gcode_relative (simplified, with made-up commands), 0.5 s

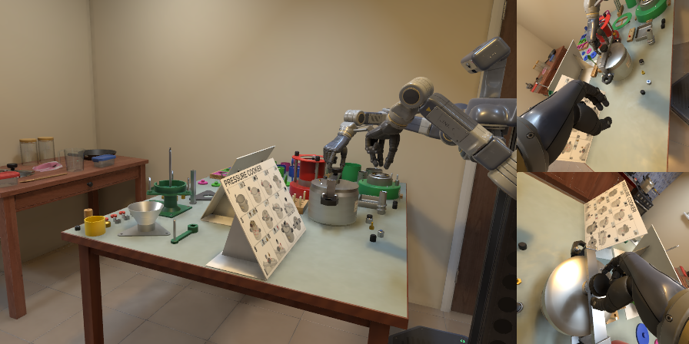R 533 13 213, 0 0 -100, 52 86 0, 36, tips 15 12 125, 15 82 126, 7 43 74, -10 40 65, -22 39 59. L 359 351 312, 0 0 -100, -62 79 0, 21, tips 15 -29 124, 24 -65 125, 6 -65 126, -10 -40 66, -22 -39 60. Base. Camera 369 1457 493, 32 -92 -21, -94 -33 4

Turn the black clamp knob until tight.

T1 G91 G1 X-0.4 Y0.0 Z-0.2 A-0.3 B0.2 C51.2 S35.5
T2 G91 G1 X0.0 Y0.0 Z0.0 A0.0 B0.0 C0.0 S21.1
